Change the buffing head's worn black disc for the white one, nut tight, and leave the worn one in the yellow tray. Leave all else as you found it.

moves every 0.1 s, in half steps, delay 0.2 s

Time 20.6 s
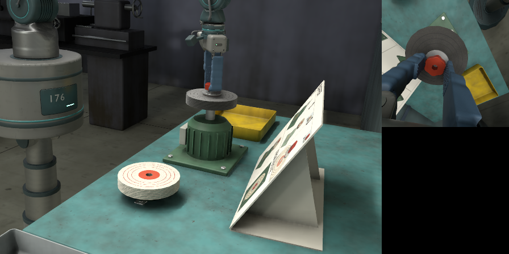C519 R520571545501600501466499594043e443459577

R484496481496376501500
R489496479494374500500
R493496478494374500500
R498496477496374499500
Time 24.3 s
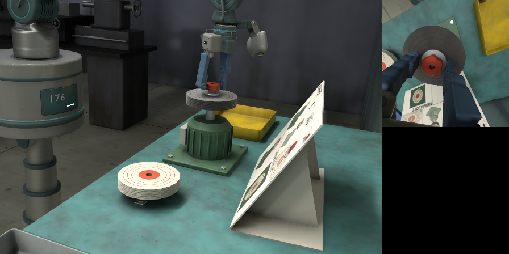C519 R528571542499600500593501537055e448466576

R489496470499626498500
R484496475499626498500
R478496480501626498500
R473496483501628498500
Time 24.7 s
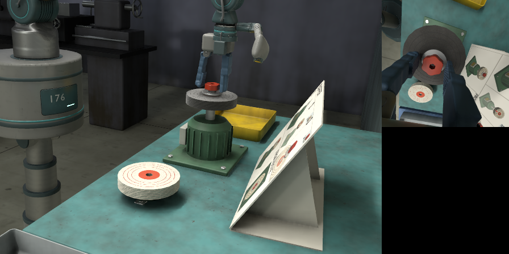C519 R528571536500600500587500451055e448468573

R474498489500610500500
R479498501500578500500
R488498507500544500460
R492496506500518500460
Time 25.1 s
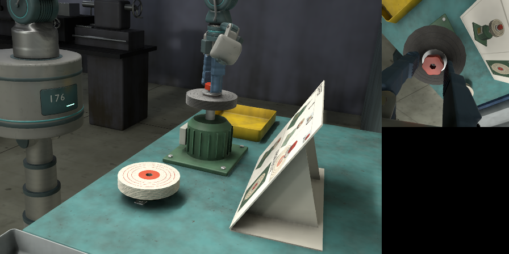C519 R524571534500600500525500403055e446465571

R496496501500504500460
R496496501500500500490
R499496502500486500490
R504496501500464500490
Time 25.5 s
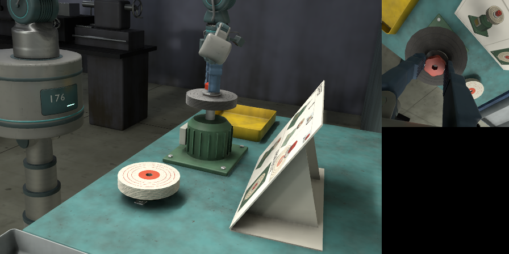C519 R523571534500600500512499401043e445464572

R509496504500432500500
R512496509499402502500
R515496514499382502500
R512496518500376500500
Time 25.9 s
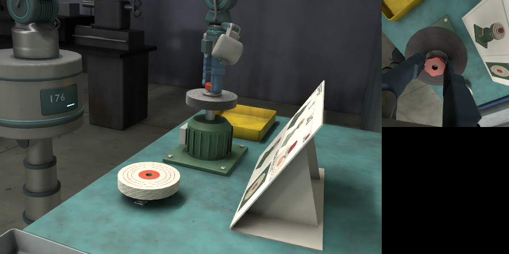C519 R524571535500600500543500410043e445465572

R509496521500376500500
R505496522500376500500
R500496525500374500500
R494496523500376500500
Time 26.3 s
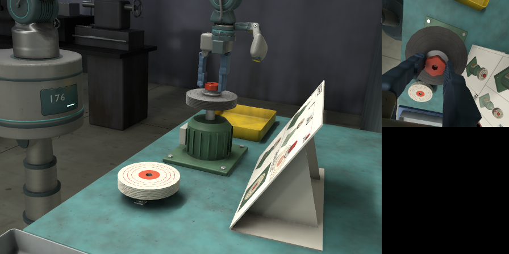C519 R527571538500600499596500474043e447466573

R490496522499376502500
R484496521499376502500
R481496518499374502500
R478496513499376504500
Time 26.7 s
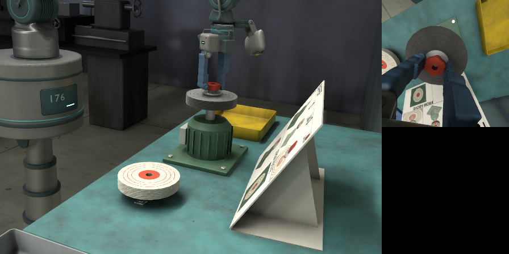C519 R526571543501600499582500557043e447464576

R475496508499376504500
R474496504497376503500
R473496499497374503500
R475496493495374503500
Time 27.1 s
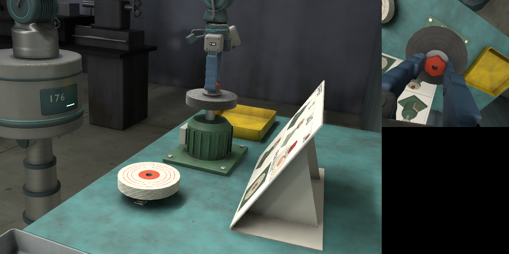C519 R523571545501600501509499600043e444460577

R476496490496374501500
R479496484496376501500
R484496481496376501500
R489496479494376500500
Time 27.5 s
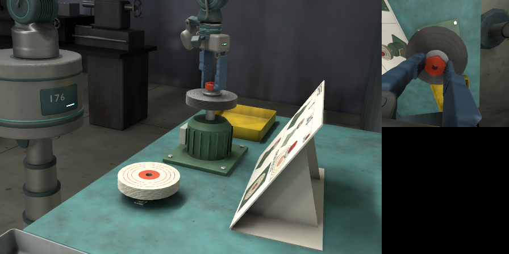C519 R518571544501600501429499571043e442458576

R493496478494374498500
R498496477496374499500
R501496480496388499500
R502496486496412499500
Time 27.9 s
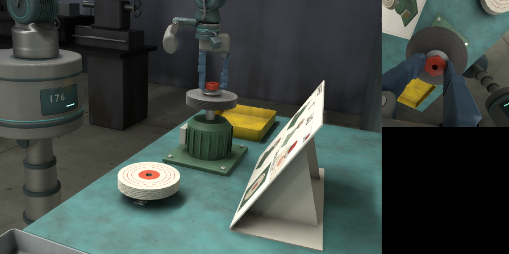C519 R517571539500600501400500491043e441458574

R502496492498444499500
R499496496498474499500
hold
hold
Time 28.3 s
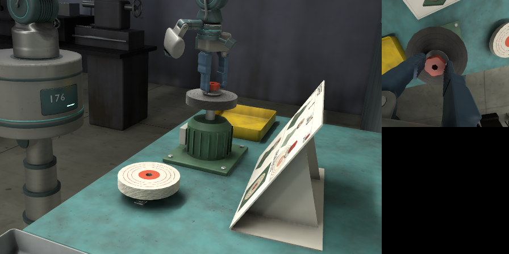C519 R518571537500600500419500441043e442459573

R496496501500500500515
R496496501500500500512
hold
R498498499
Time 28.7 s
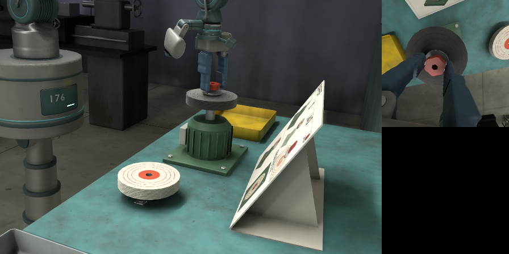C519 R518571537500600500420500440051e442459573

R498498499500504500500
R491498502500524500500
R486498507500552500500
R483498516501586498500
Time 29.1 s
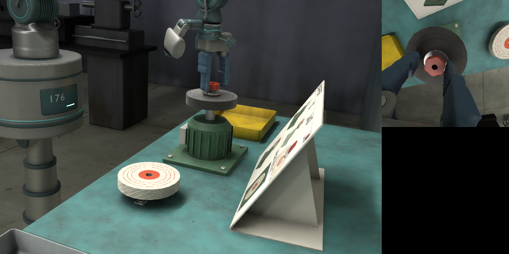C519 R518571536500600500419500442055e442460573

R490496524501610498500
R494498530502622499500
R503496530502626499500
R508498525502628499500
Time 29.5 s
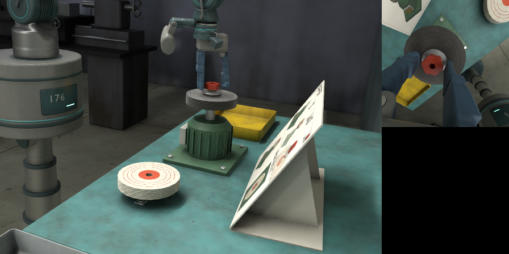C519 R515571540500600499400500501055e440457574

R515496522502628501500
R520498520502626501500
R523498516502626499500
R523498508501626498500
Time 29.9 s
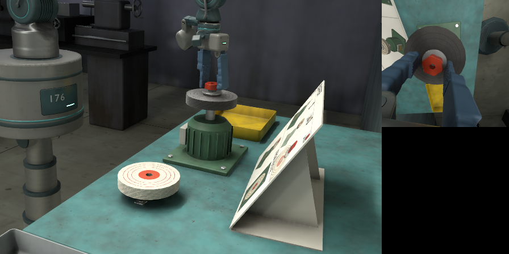C519 R518571545500600500437500578055e441457577

R524498502501626498500
R526496494501626498500
R523496490501626496500
R519498482501626496500
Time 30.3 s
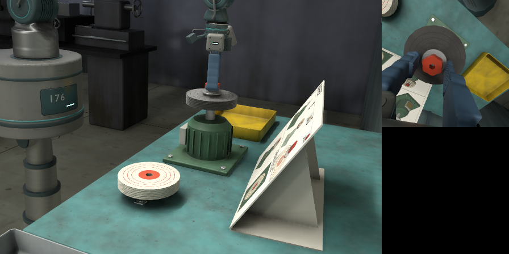C519 R523571546499600499520501598055e445460578

R516496479501626498500
R510496476502626499500
R507498473501626498500
R499498471501626498500
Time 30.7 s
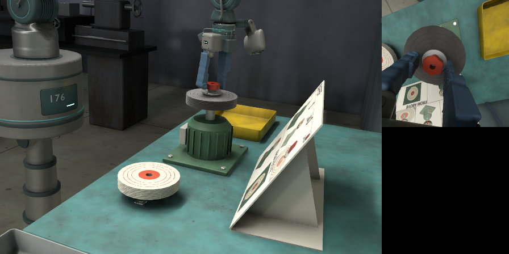C519 R528571543499600500588501547055e447465576

R493498471501626498500
R487496472501626498500
R481496477501626498500
R476496479501628498500
